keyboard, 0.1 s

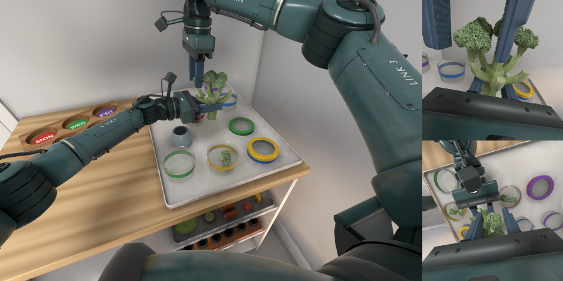R -45 228 501, -8 100 -5, -36 1 93, 42. L 14 299 489, 92 10 37, 37 0 -93, 33. Base. Head -21 43. Camera 1264, 0 68 73, 100 0 0

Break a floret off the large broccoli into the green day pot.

R> x21 L> x13
